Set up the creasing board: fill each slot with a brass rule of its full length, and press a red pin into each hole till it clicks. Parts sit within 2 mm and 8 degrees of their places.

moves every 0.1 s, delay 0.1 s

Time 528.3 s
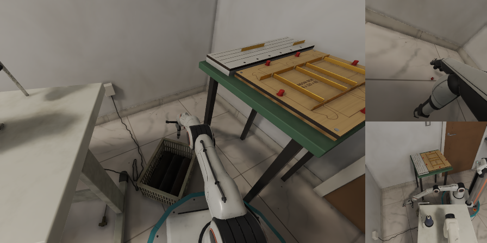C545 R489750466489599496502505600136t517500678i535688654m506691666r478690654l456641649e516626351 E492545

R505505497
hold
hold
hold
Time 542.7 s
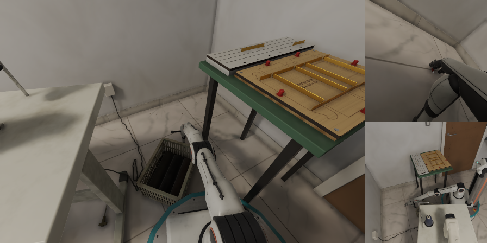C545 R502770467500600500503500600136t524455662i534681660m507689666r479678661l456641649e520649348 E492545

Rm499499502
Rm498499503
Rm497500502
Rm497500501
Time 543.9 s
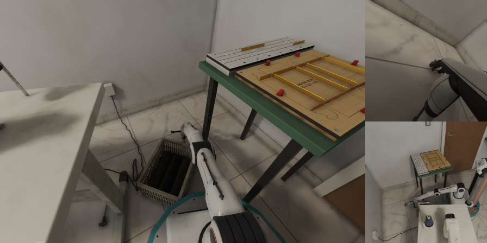C545 R502770467500600500503500600136t524455662i534681660m507692665r479678661l456641649e520649348 E492545

R500498499m498498502
R499496499m498497502
R499494500m498496503
R498493500m499498501
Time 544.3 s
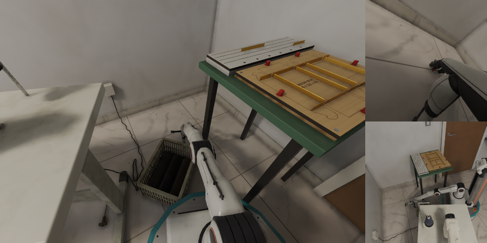C545 R502770467500600500503500600136t524455662i534681660m505691667r479678661l456641649e520648348 E492545

R497493500m501501499
R496494500
R496495499m501502499
R496496500500499500500
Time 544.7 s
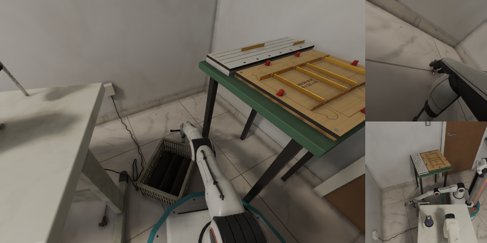C545 R500767467500600500503500600136t524455662i534681660m505690667r479678661l456641649e519644349 E492545

R495499500500498500500
R496503499
R498503500
R499503499
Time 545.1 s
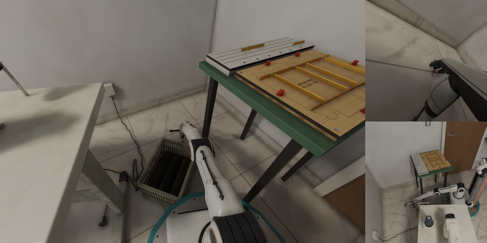C545 R499768467500600500501500600136t524455662i534681660m505691666r479678661l456641649e519647348 E492545

R501504498
R502502497
R502499496499501500500
R502497496
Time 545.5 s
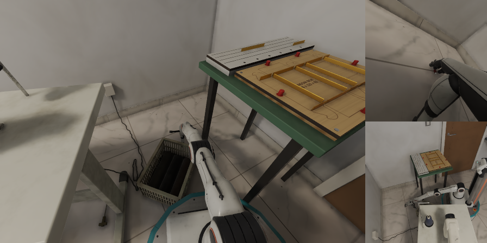C545 R499769466500600500501500600136t524455662i534681660m505691666r479678661l456641649e519647348 E492545

R502497495499500500500
R503498494498500500500
R503497495498501501500
R503497494
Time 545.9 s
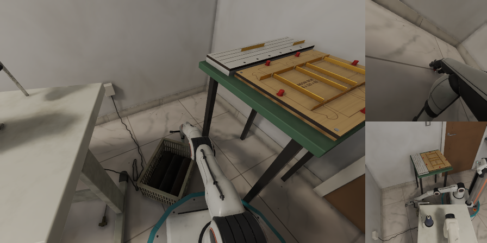C545 R500768464500600497502503600136t524455662i534681660m505691666r479678661l456641649e519642350 E492545

R502497495499501500500
R502497496498501500500
R502498495498501500500
R503497495498501500500
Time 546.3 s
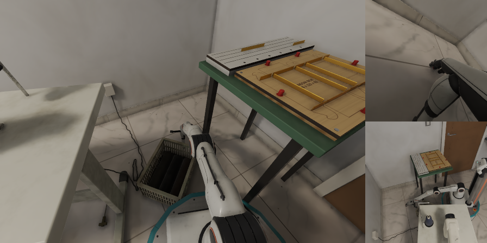C545 R501768462500600495504505600136t524455662i534681660m505691666r479678661l456641649e519639350 E492545

R503497495
R502498495
R501498498499500500500
hold
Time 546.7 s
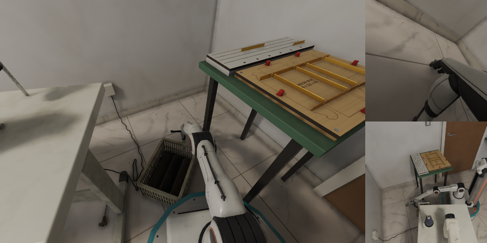C545 R502767460500600494505506600136t524455662i534681660m505691666r479678661l456641649e519636351 E492545

R500499499
hold
hold
hold
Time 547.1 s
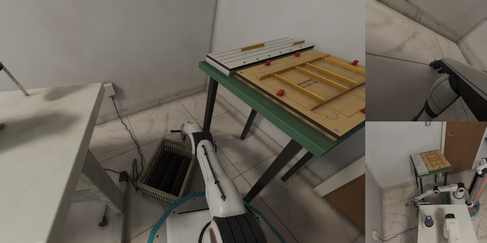C545 R502767460500600493505507600136t524455662i534681660m505691666r479678661l456641649e519636351 E492545

R500495500
R500491500
R499486501
R498484502
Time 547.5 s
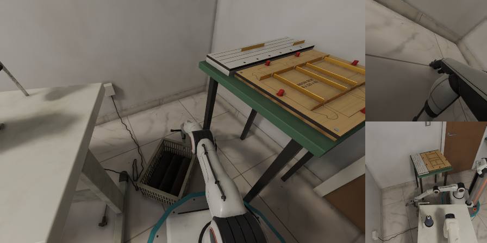C545 R502764460500600493505507600136t524455662i534681660m505691666r479678661l456641649e519632351 E492545

R496482504
R495484503
R496487503
R497491502
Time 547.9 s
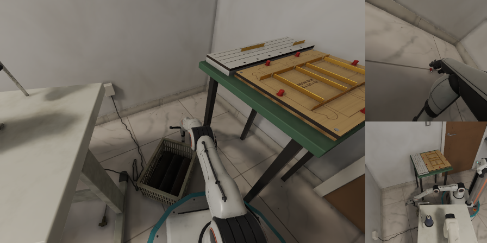C545 R500758461500600493505507600136t524455662i534681660m505691666r479678661l456641649e518628352 E492545

R498494501
hold
hold
hold
R501503504501499500500
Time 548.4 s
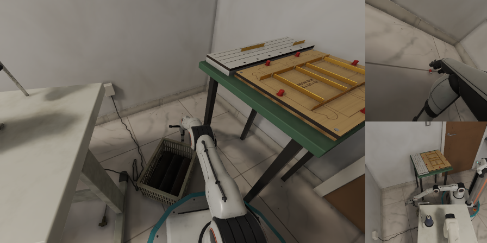C545 R500757462500600493505507600136t524455662i534681660m505691666r479678661l456641649e518627352 E492545

R502508507503498500500
R503516509505497500500
R504520511506496500500
R505521510505496500500
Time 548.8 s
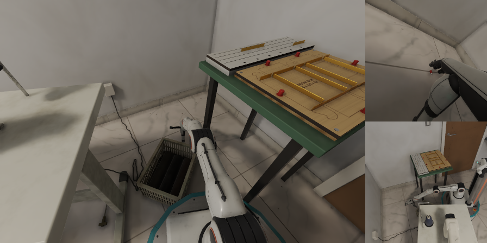C545 R500762465500600497501503600136t524455662i534681660m505691666r479678661l456641649e520638351 E492545

R505517509505497500500
R503509506
hold
hold
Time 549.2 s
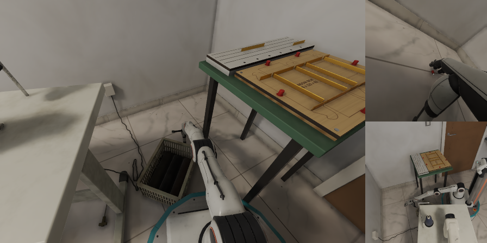C545 R502768468500600502497498600136t524455662i534681660m505691666r479678661l456641649e521648348 E492545

R500499500
hold
hold
R500500499
R500502499501499500500
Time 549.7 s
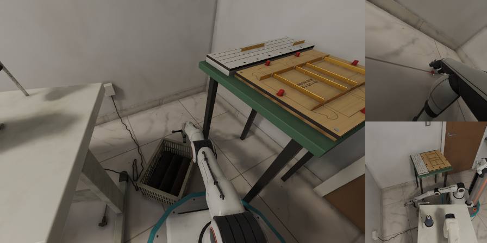C545 R502768469500600502497498600136t524455662i534681660m505691666r479678661l456641649e521648348 E492545

R501504500
R501505500
R501505499
R500504499
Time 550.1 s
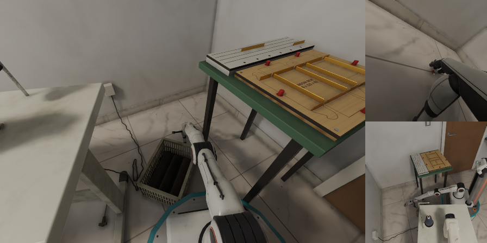C545 R502770469500600503496497600136t524455662i534681660m505691666r479678661l456641649e521651347 E492545

R501504498
R501502497
R501500496499501500500m501499500
R501499495498502500500m501497500
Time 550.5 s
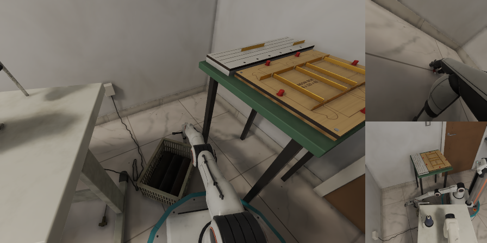C545 R502772468500600503496497600136t524455662i534681660m506692666r479678661l456641649e522652347 E492545

R501498494498502500500m501497500
R501497495497502500500m499500500
R501496495497503500500m499501500
R501497494498503500500
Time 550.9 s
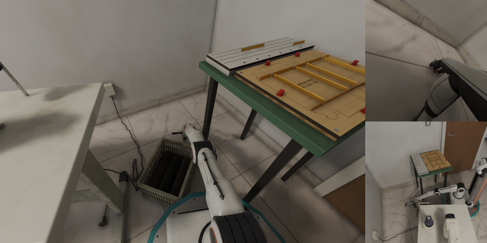C545 R503772466500600500499500600136t524455662i534681660m506689666r479678661l456641649e521649348 E492545

R501497495498502500500
R501497495498501500500
R501498495
hold
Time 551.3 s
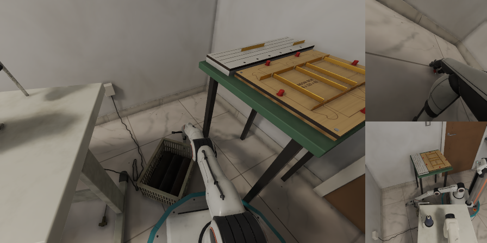C545 R503771463500600497503503600136t524455662i534681660m506690666r479678661l456641649e521644349 E492545

hold
hold
R500498499499501500500
R500498497498501501500
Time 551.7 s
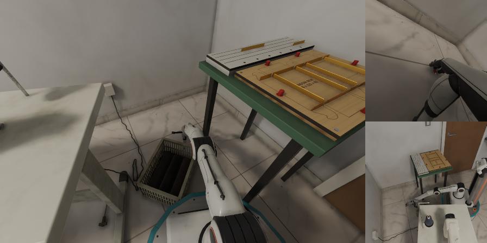C545 R504771463500600497503503600136t524455662i534681660m506690666r479678661l456641649e521644349 E492545

R501497495498502501500
R502496494497502500500
R501495494497502500500
R501495494497502500500
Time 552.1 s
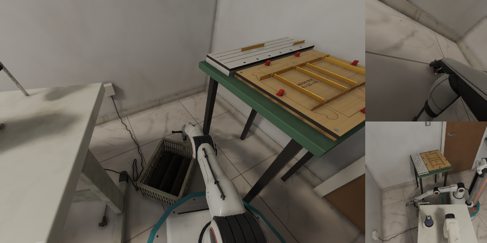C545 R504770461499600493505507600136t524455662i534681660m506690666r479678661l456641649e521641350 E492545

R501496494497501500500
R501496494497501500500
R501495494497502500500
R501496494497502501500
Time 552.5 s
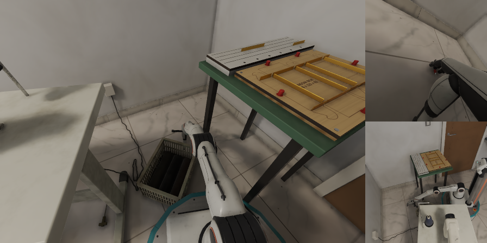C545 R504768458499599489508511599136t524455662i534681660m506690666r479678661l456641649e520637351 E492545

R501496494497502501500
R502495495497502500500
R501496496497501500500
R500498496498501500500
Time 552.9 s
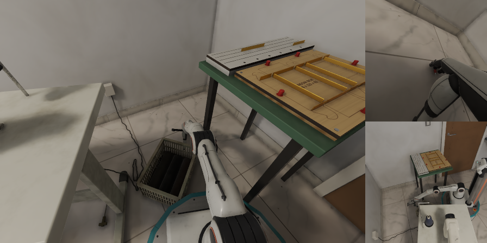C545 R505767456498599484511516598136t524455662i534681660m506690666r479678661l456641649e520635351 E492545

hold
hold
hold
Rt499508505
